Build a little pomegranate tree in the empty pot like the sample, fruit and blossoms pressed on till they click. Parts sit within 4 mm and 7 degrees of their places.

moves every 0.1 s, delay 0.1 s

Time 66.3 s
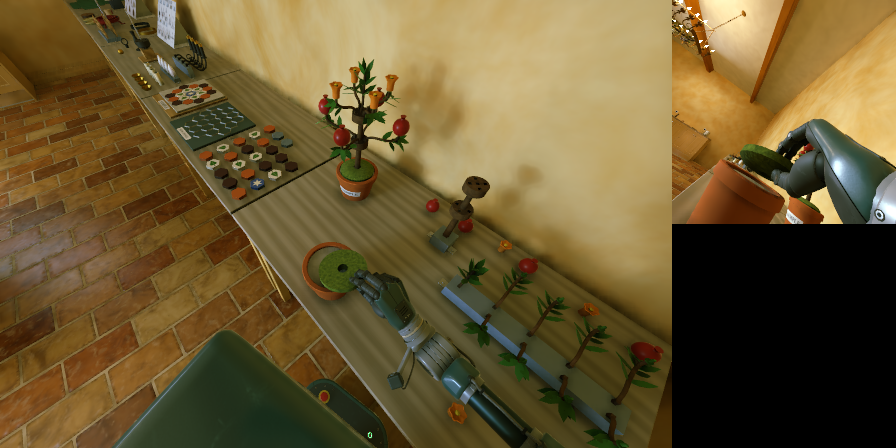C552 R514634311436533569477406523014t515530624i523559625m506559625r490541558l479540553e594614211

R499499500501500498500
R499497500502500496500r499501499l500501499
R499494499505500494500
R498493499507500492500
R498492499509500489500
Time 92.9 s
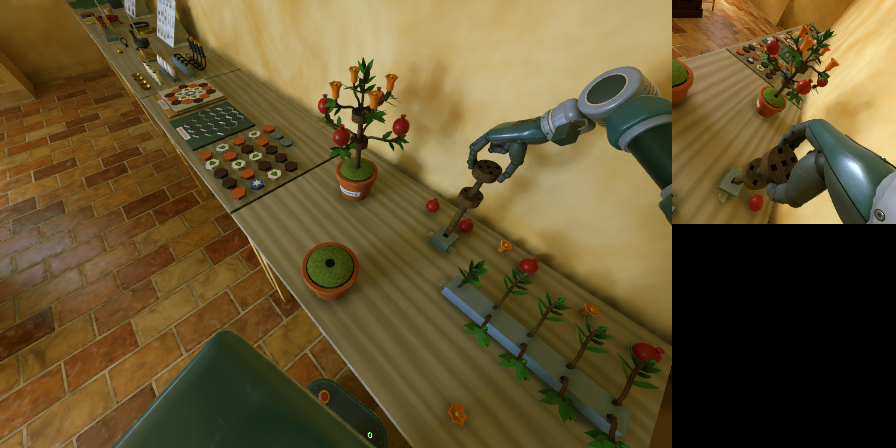C552 R590593363500600500435500576052t515511624i524578625m506578625r490542557l478542551e600552266

hold
R491491497
R482484493
R466479487
R452481481500501500500
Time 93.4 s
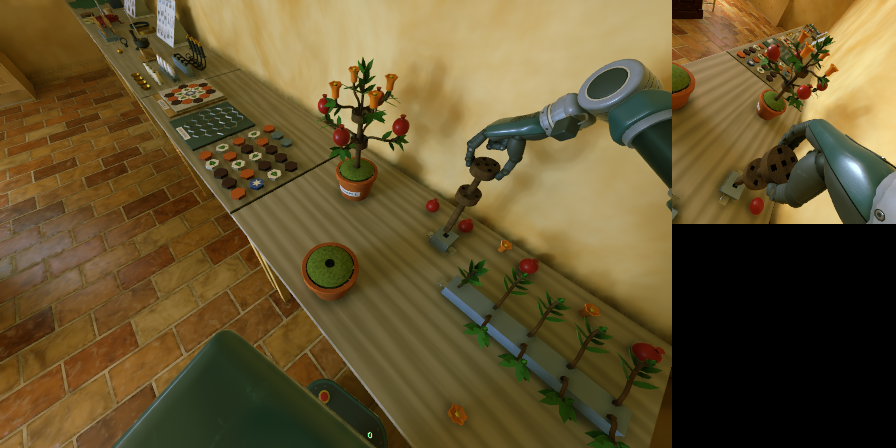C552 R587590362500600500435500576052t515511624i524578625m507578625r490542556l478542551e601551264

R442482478
R440482477499502500500e505487492
R440481478e501483497
R439482477e498484501
R439482477499501501500e495483504
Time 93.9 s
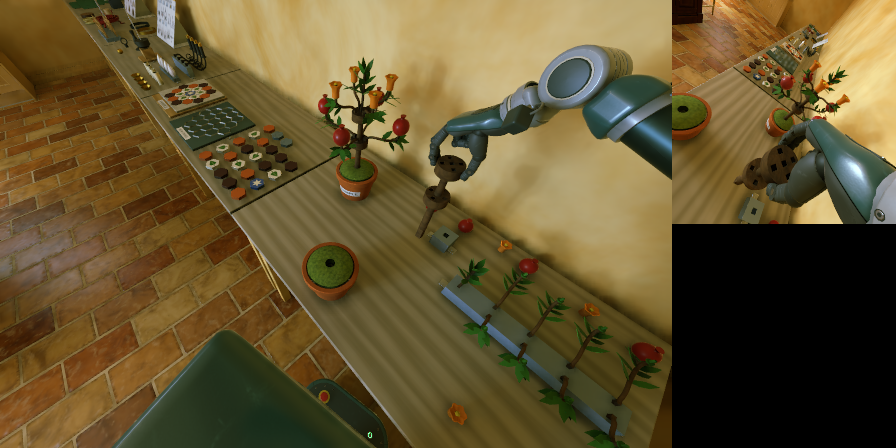C552 R558580351501600500436500577052t515511624i524578625m507578625r490542556l478542551e605545259

R439482477499502501500
R440481477
R439482477500501500500
R439483477500501500500e483476513
R439484477500502500500e479475515
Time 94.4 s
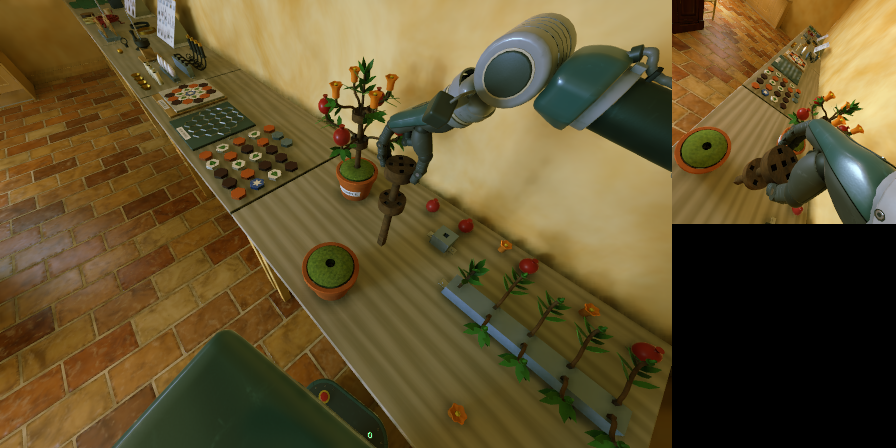C552 R528571340500600500438501579052t515511624i524578625m507578625r490542556l478542551e601536263

R440485477e476477517
R442490478499501500500e474481518
R451499482
R462510486
R477517491
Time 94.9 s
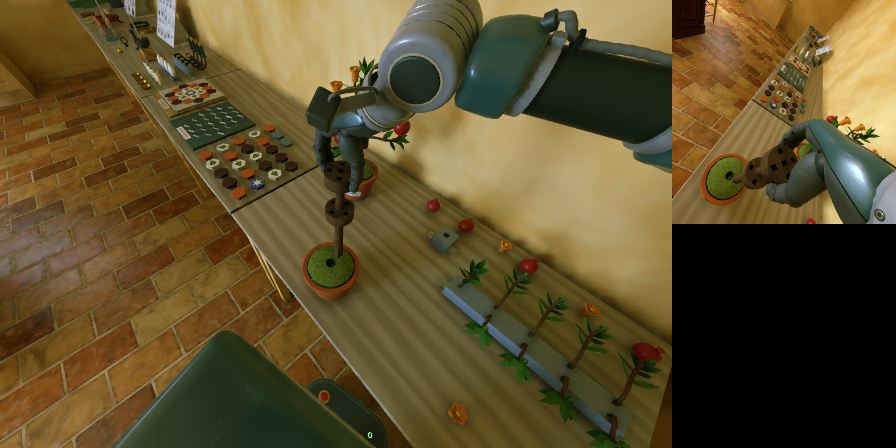C552 R501567329501600499440501580052t515511624i524578625m507578625r490542556l478542551e590524271

R490518495
R498512498
hold
hold
hold
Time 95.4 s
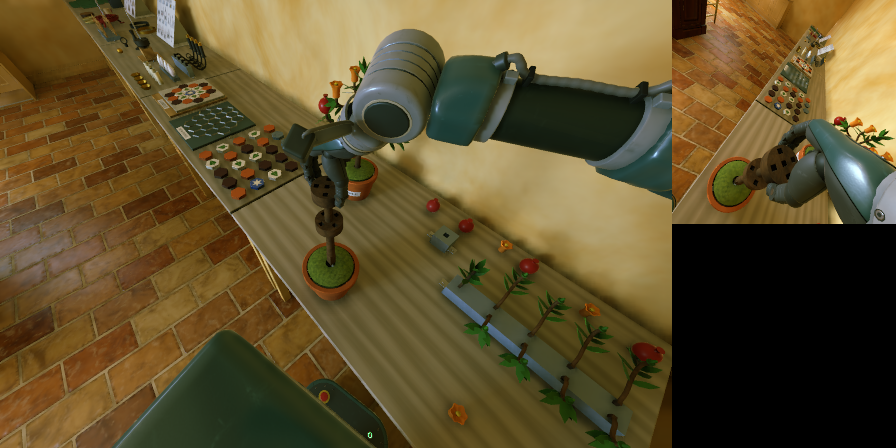C552 R497573328500600499440501580052t515511624i524578625m507578625r490542556l478542551e587526274

hold
R499501501500501500500
R499503503500502501500
R499504502
R499504501
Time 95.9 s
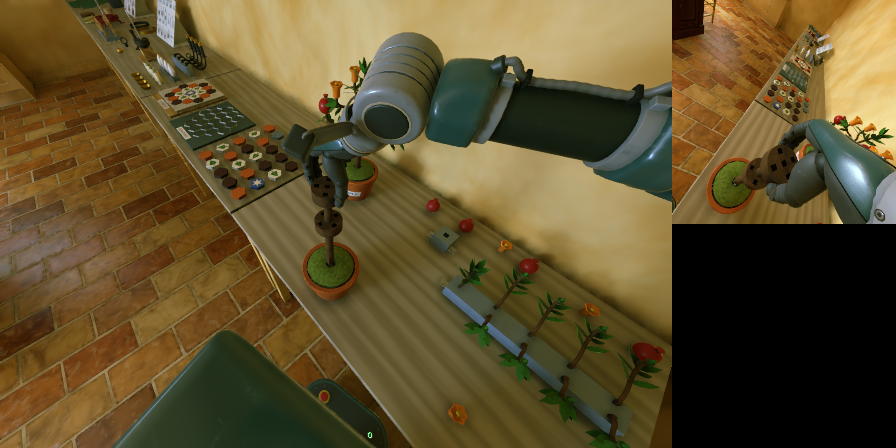C552 R497574328499600499441501581052t515511624i524578625m507578625r490542556l478542551e587526274

R499505499
R498508499
R498510499
R498511499
R499509499
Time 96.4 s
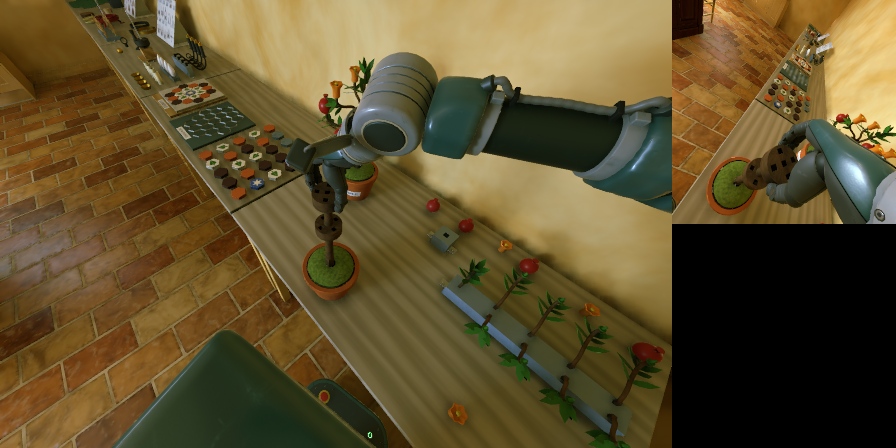C552 R497578329499600499441501581052t515511624i524578625m507578625r490542556l478542551e587528274

R499507499
R499506500
R499505500
R499504499e500500500
R499505499
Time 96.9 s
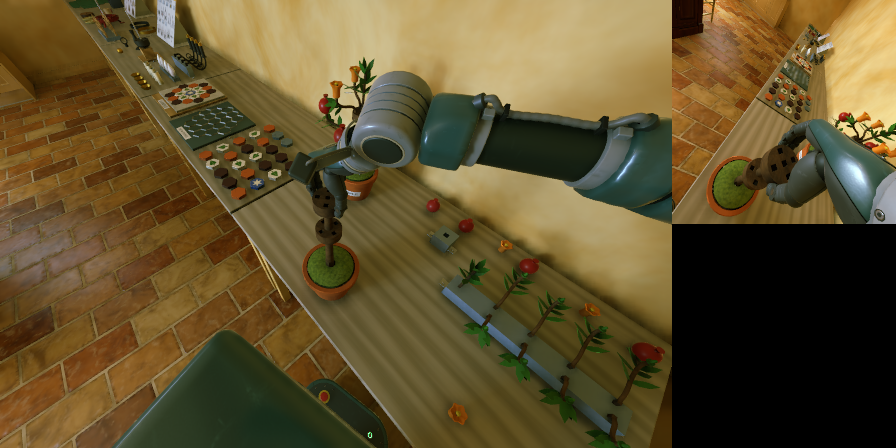C552 R497581329499600499441500581052t515511624i524578625m507578625r490542556l478542551e587531275

Rt502519498r500501499
hold
hold
R499502499
R499499499
R498496499
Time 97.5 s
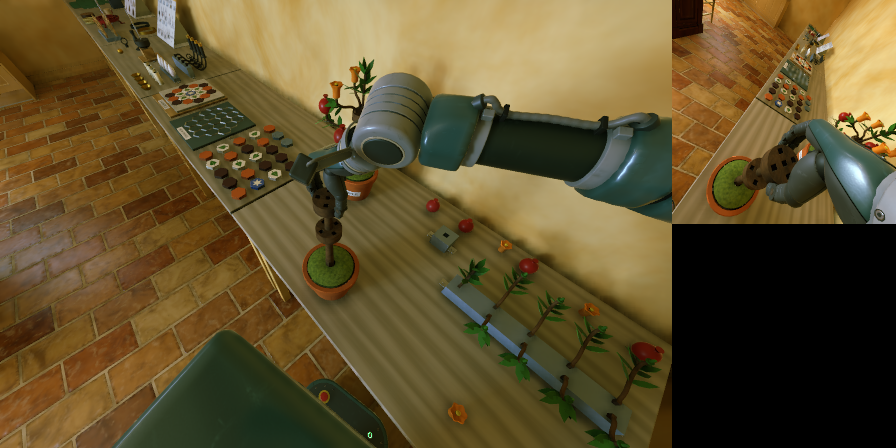C552 R497581329499600499441500581052t516511624i524578625m507578625r490543556l478542551e587530275

R498493500
hold
R499496499
hold
hold
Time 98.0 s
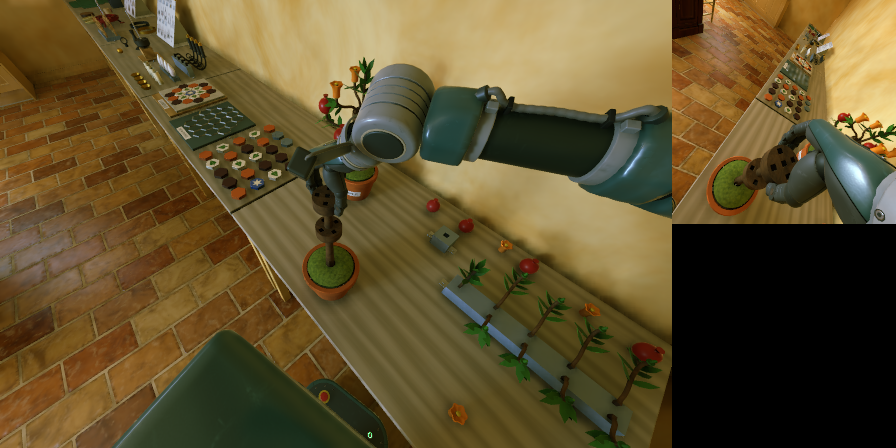C552 R497580329499600499441501581052t516511624i524578625m507578625r490543556l478542551e587529275

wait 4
R499500499
hold
hold
R499499499
hold
hold
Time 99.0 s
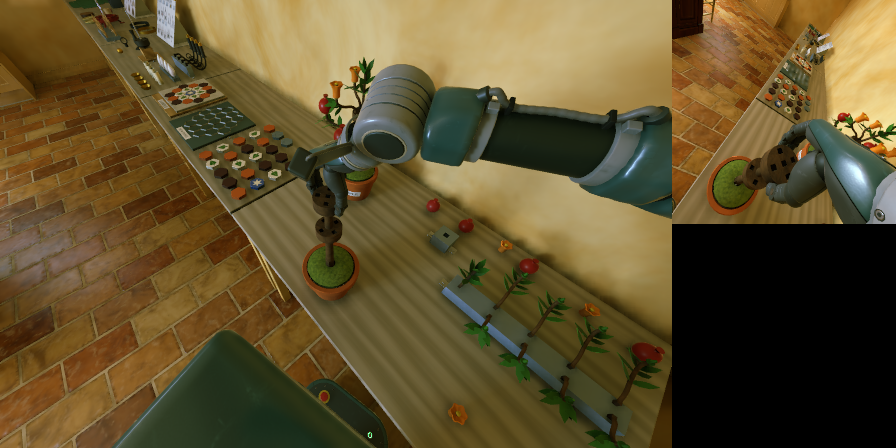C552 R497580329499600499441501581052t516511624i524578625m507578625r490543556l478542551e587529274

R499498500500499499500
R499499500500498499500
R499502499
R499506499
R499506499
R498505499
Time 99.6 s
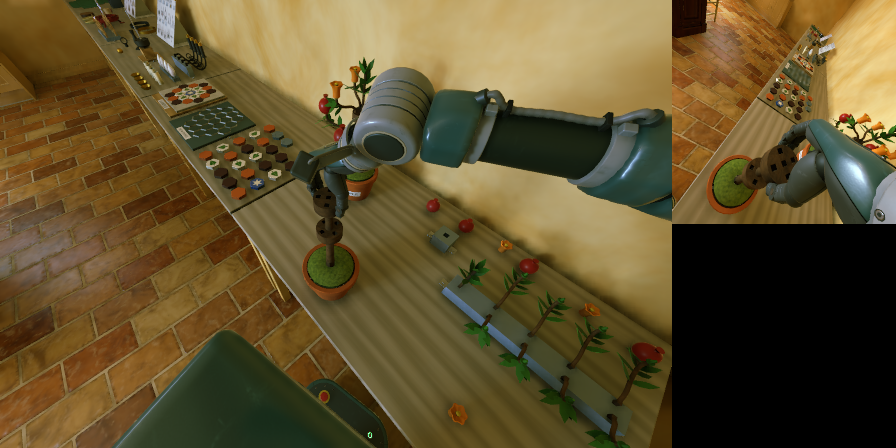C552 R498581329500600499440501580052t516511624i524578625m507578625r490543556l478542551e587530275

R498504499
R498503499
hold
R499500499
hold
hold
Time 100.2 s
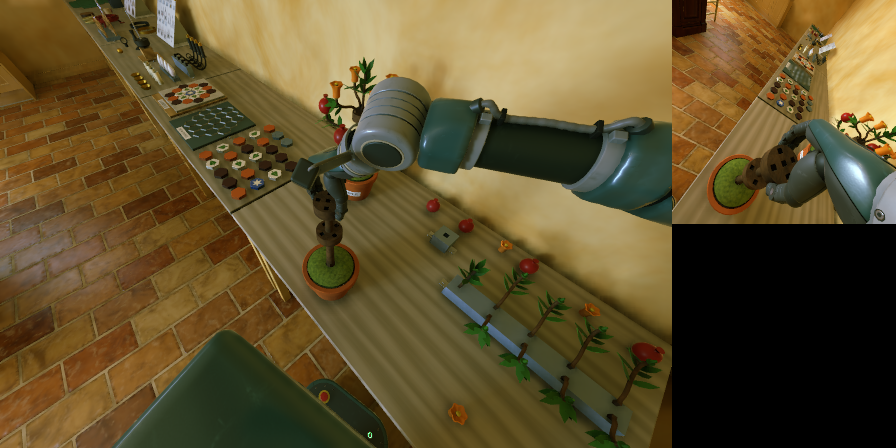C552 R497583328500600499440501580052t516511624i524578625m507578625r490543556l478542551e587531275

R499506500
R499513500
R498516499
R498514499
R499510499t500519498m499492499e500503501
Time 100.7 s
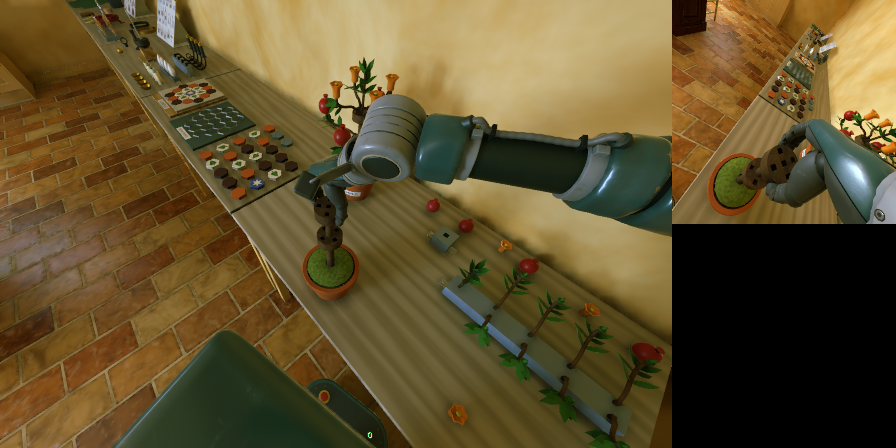C552 R497587329500600499440501580052t516511624i524578625m507578625r490543556l478542551e587533276

R499507499
R499504499
R498503499
R499501499
hold
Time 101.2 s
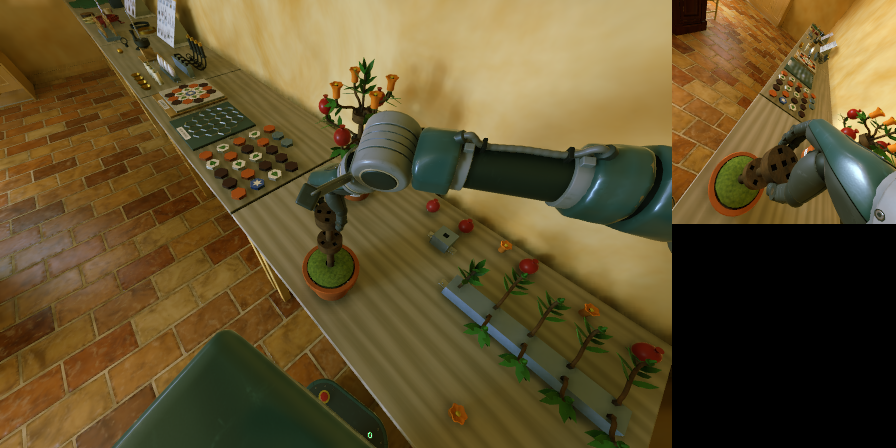C552 R497591329500600499440501580052t515511624i524578625m506578626r490543556l478542551e587535276

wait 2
R499500500t500509499i500495499m500495499
Rt500500499i500499500m500499500
Rt500499500i500501500m500501500
Rt500499500i500502500m500502500
Rt500499500i500503500m500503500
Rt500498500i500503500m500503500
Rt500493500i500509500m500509500r500499504l500499503
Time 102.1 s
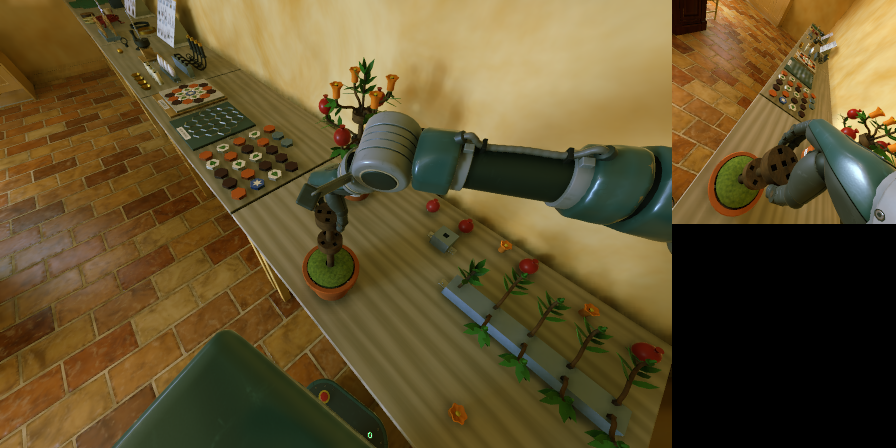C552 R497591329500600499440501580057t515509624i524580625m506581626r490543556l478542551e588535276

Rt500493500i500510500m500510499
Rt500496500r500497504l501498506
Rr500499505
Rr500499505l500500503
Rr500500504l500500502
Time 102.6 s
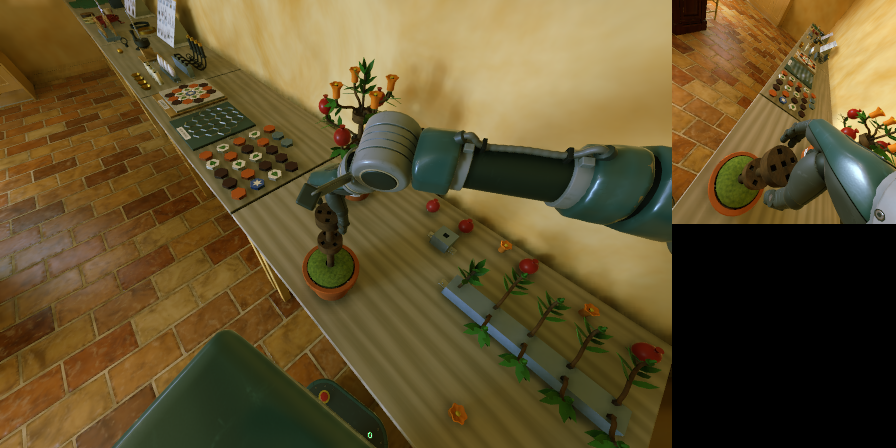C552 R497591329500600499440501580074t515502624i524591625m506591625r490540561l478539556e587535276

R499496499l500500502
R499489499r500500502
R499483500r500500501l501500501
R498481500
R498485499
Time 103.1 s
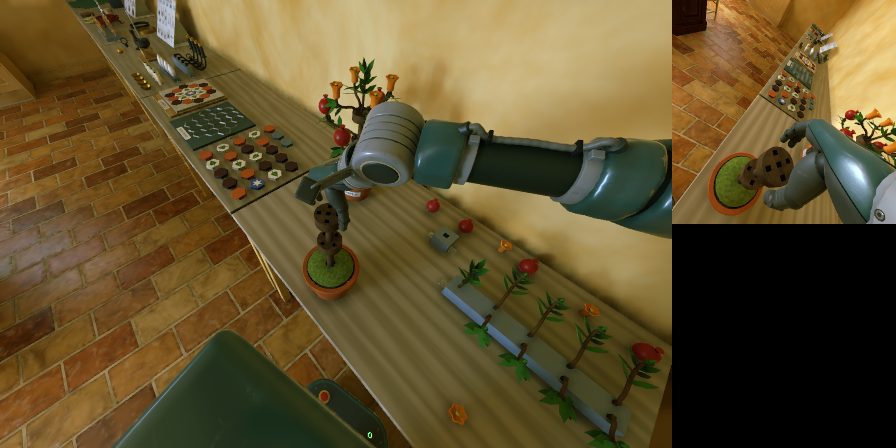C552 R497588329500600499440501580074t515502624i524591625m506591625r490540566l478539559e587533276

hold
R499498500
hold
hold
hold
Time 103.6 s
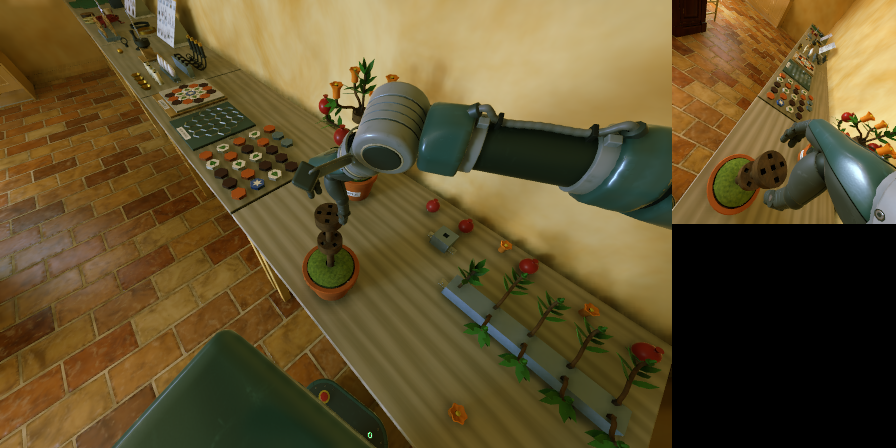C552 R497584329500600499440501580074t515502624i524591625m506591625r490540566l479539559e587532275

hold
hold
hold
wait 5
R510498497t500504500i500497500m500497500
R523495494t500509500i500492500m500491500
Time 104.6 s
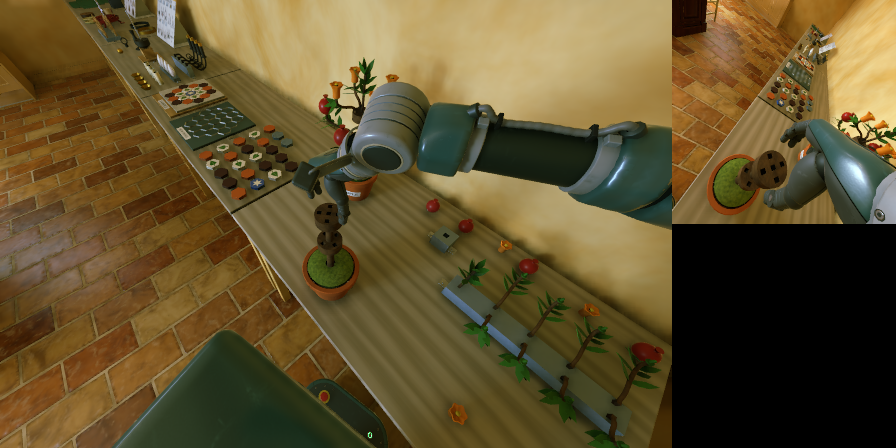C552 R497584329500600499440501580074t515502624i524591625m506591625r490540566l479539559e587532275

R540493490499500499500t500513500i500488500m500488500e529500473
R551492488498499499500t500512500i500488500m500488500e533501466
R558492487496499498500t500511500i500488500m500488500e534503462
R560493487495499497500t500509500i500488500m500488500e532506461
R560497487495498496500t500509500i500487500m500488500e528507462
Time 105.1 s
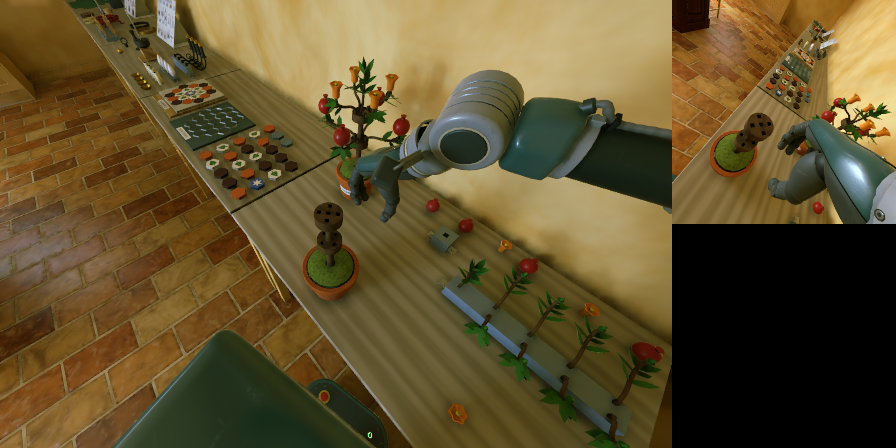C552 R521580324502600495439505579040t515519624i524574626m506574625r490540566l479539559e601532262

R560501487495498496500t500509500i500494500m500495500e524508463
R559506486495498496500t500503500i499496500m500495500
R559512486494499496500t500503500
R557517486495499496500i500498500m500499500
R556521486495498496500t501507498i500495499m500498499r500500499l500500499
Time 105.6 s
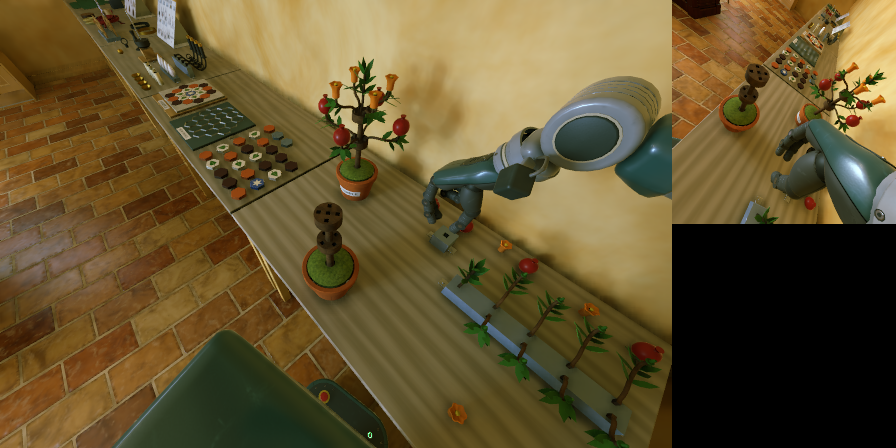C552 R552583317508599487437515576022t515527624i523564626m506564625r490540566l479539559e613537243

R554526486495498496500t500501500i500499500m501500500r500501500l500499500e511512471
R552529487495498496500t500506499i499497499m500497499r500500499l500500499
R550533488495499496500t500499501i500502500m500500501r500500501l500500501
R549536488495498496500
R548538488495498495500
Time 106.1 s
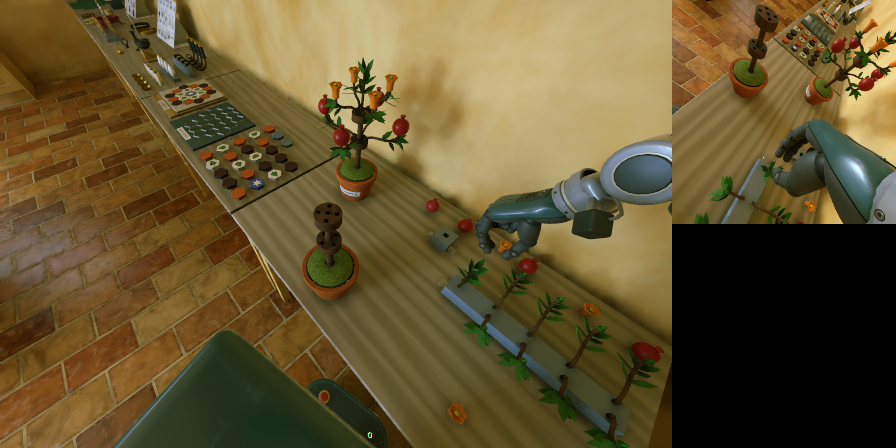C552 R577596310514597480436524573014t515532624i523561625m506562625r490540566l478539559e618544229

R546539490495498495500t500499500
R544542491496499496500e502515493
R543544491496499496500e501514495
R542545492496498496500e500514498
R541546492496498496500
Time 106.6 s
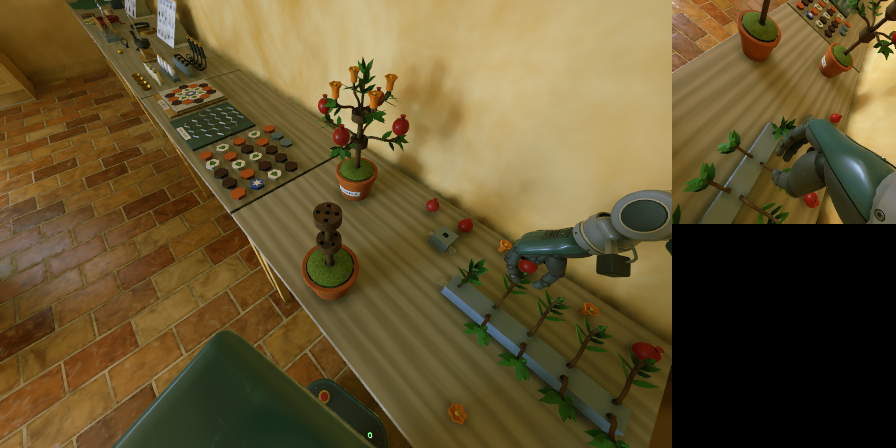C552 R603618304521593472436535569018t515530624i524563625m506563626r490540566l478539560e619552224

R540546493497499497500
R538545492498499497500
R532540492
R524534492
R515526493e498511502
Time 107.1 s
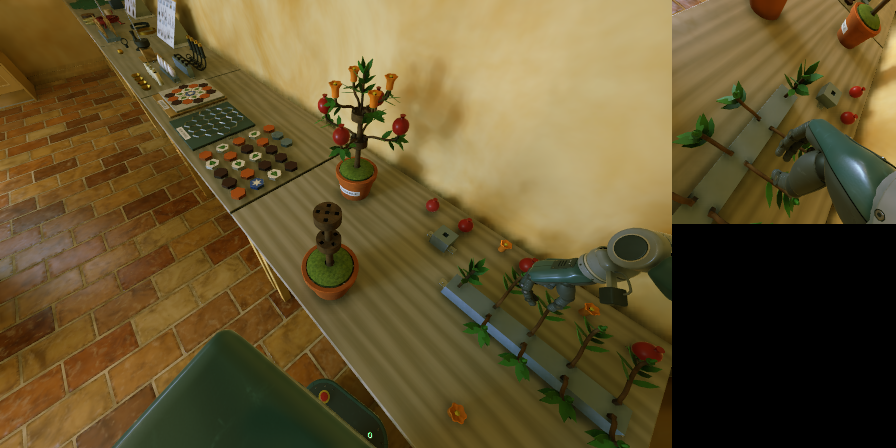C552 R623641300525591468436541566018t515530624i524563625m506563626r490540566l478539560e619561225

R508520494e498508501
R502511496e499504501
hold
hold
hold
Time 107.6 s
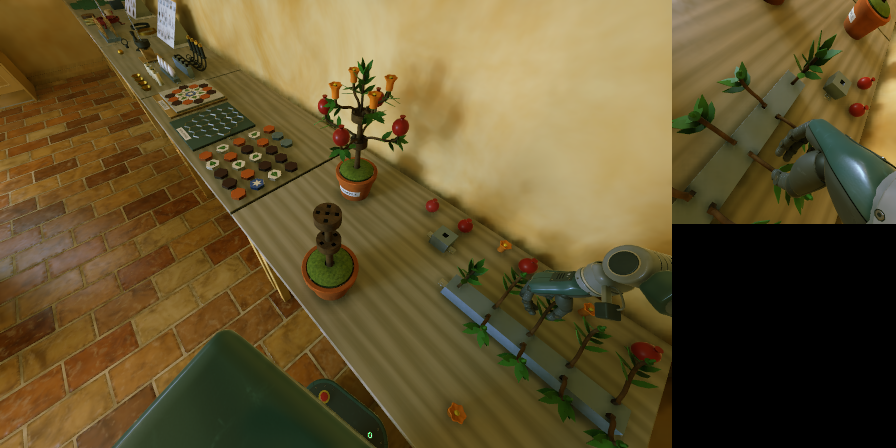C552 R626649298526591468436541566018t515530624i524563625m506563626r490540566l478539560e618565226

hold
hold
R498498500
hold
hold
R499499500
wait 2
R500506496
R501512492
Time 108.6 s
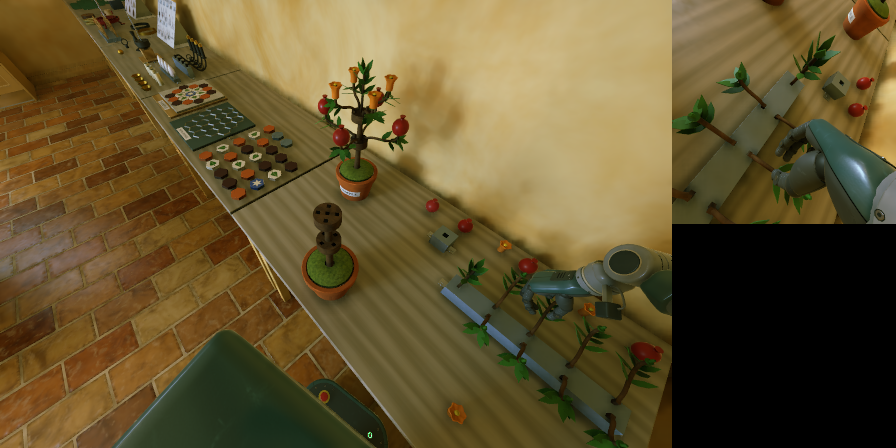C552 R626648299526591468437541566018t515530624i524563625m506563626r490540566l478539560e618565226

R502515490
R502513493
R501510496501500501500
R500507497
hold
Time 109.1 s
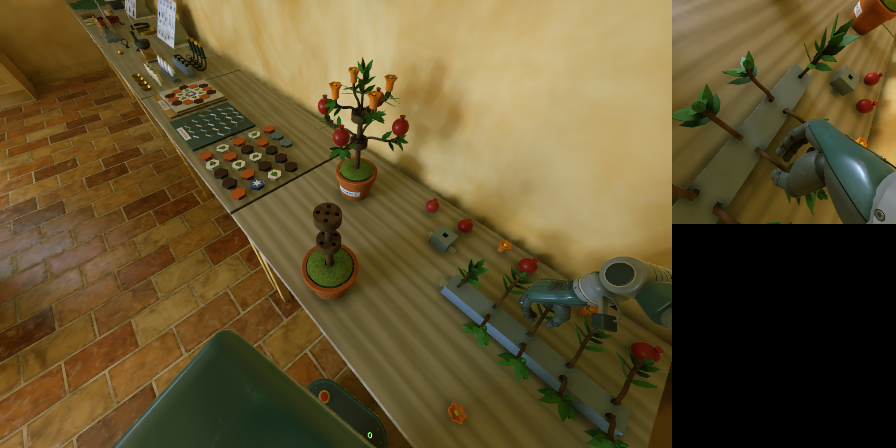C552 R628655296525591468436540566018t515530624i524563625m506563626r490540566l478539560e618568224

hold
hold
Rt500502500i500498500m500497500
R499500499t500505500i500496500m500494500
Ri500496500
Rt500504500i500495500m500494499
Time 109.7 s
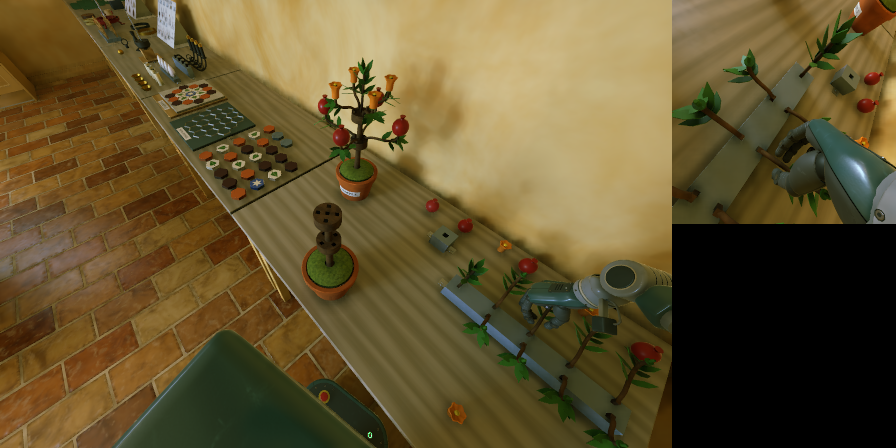C552 R628655295525592469436540566014t515532624i524561625m506560626r490540566l478539560e618568224

Rt500504500i500495500m500494499
Rt500504500i500495500m500495500
Rt500501500i500499500m500499500
Rt500506497i499498498m500498498r500500499l501500499
Rt501512496i499495498m500496497r500500497l501500497
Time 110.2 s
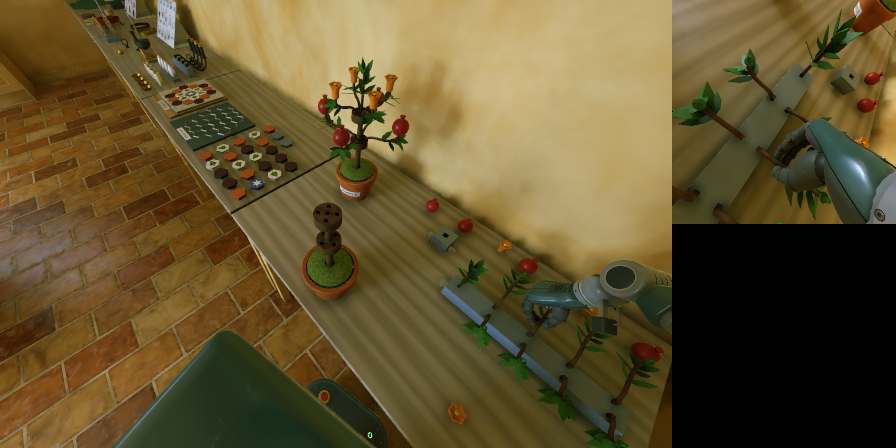C552 R628656295525592469436540566006t515535625i524556626m506555626r490540566l478539560e618568224

Rt501514495i499494498m499494497
Ri499494498m499494497r500500497l501500497
Ri498493498m499493497r500500497l501500497
Rr500500497
Rr500500497l500500498
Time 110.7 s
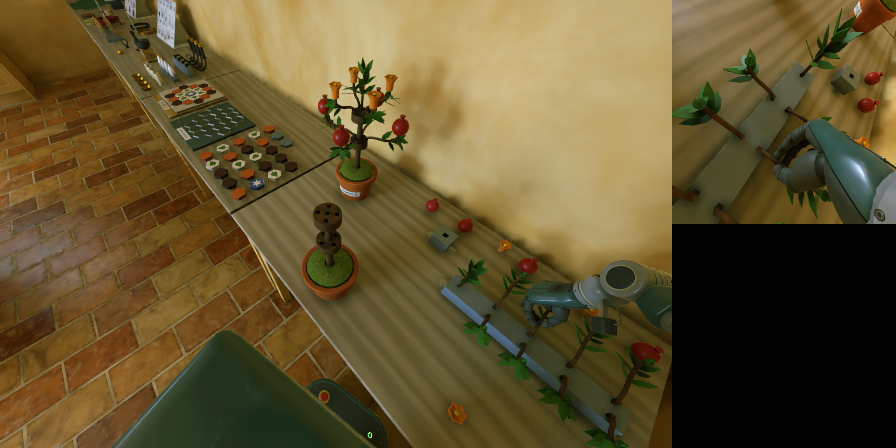C552 R628656295525592469436540566004t515537624i524556625m506555625r490540563l479539556e618568224

Rr500500497l500500498
hold
R499498500r500501498l500501498
R499497500
R499494500
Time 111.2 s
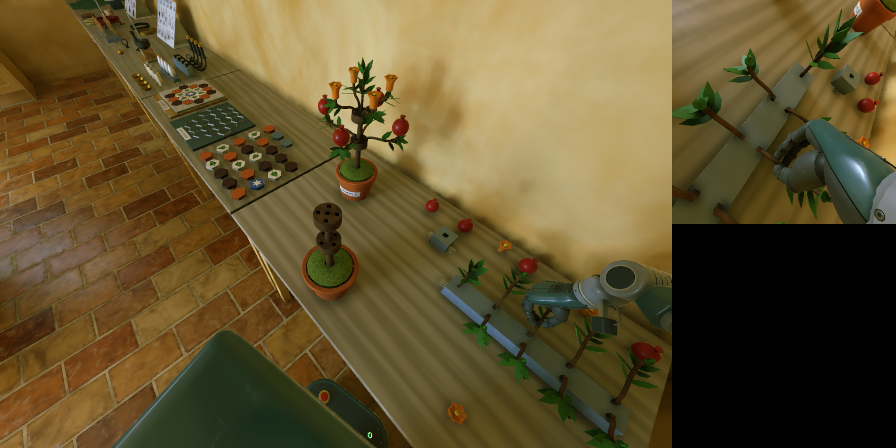C552 R628656295525592469436540566004t515537624i523556626m506555625r490540558l479540553e618568224

R499489500i499493497r500501499l500501499
R499484500
R499481500
R499484500r499501499l500501499
hold
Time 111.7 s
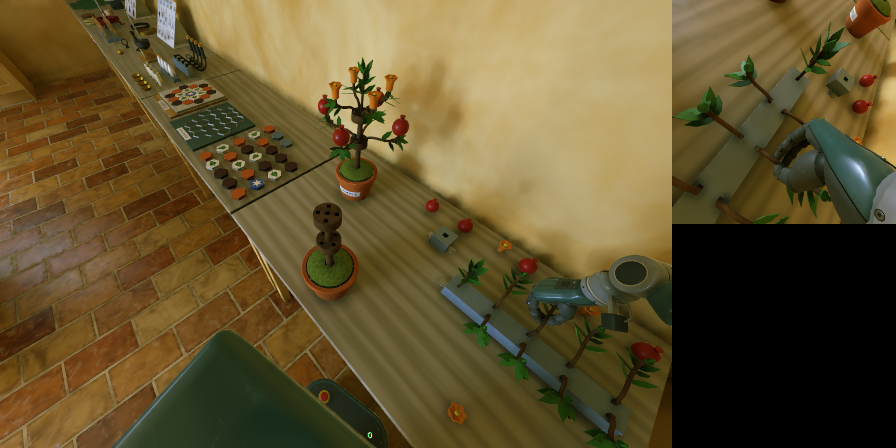C552 R628650295525592469436540566003t515537624i523556625m506555625r490541557l478541551e618566222

hold
hold
hold
R498499499
R494494499500501499500
R487486500
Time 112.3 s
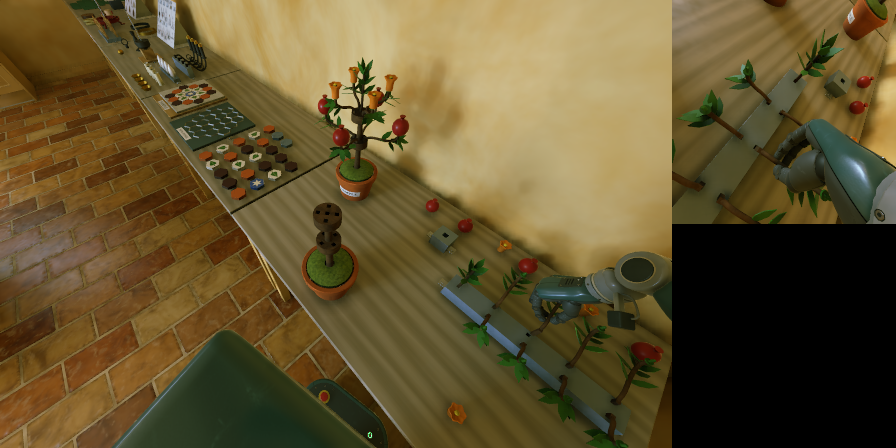C552 R628648295525592469436540566003t515537624i523556625m506555625r490542556l478542550e619565222

R475479502500505500500e502489494
R461477503500510500500e503485495
R451477503500517500500
R447477503500521500500
R448477503500524500500
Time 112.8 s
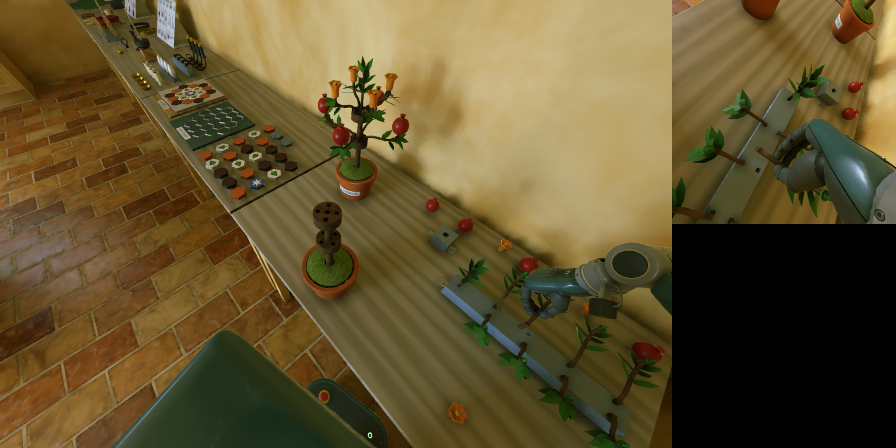C552 R614638296521592466446540574003t515537624i523556625m506555625r490542556l478542550e620559219

R449478504500525500500
R449479504499525500500
R449478504499525500500
R449478503500525499500
R449478503500525499500
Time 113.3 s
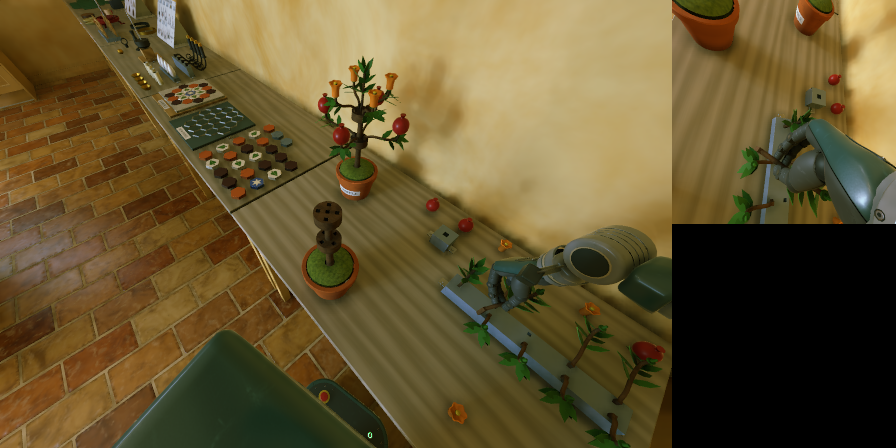C552 R589627298506591460481541589003t515537624i523556625m506555625r490542556l478542550e620555221

R449478502499525500500e496489525
R449478503499525500500
R449478503499525500500
R449479503500524499500
R449478503500524499500
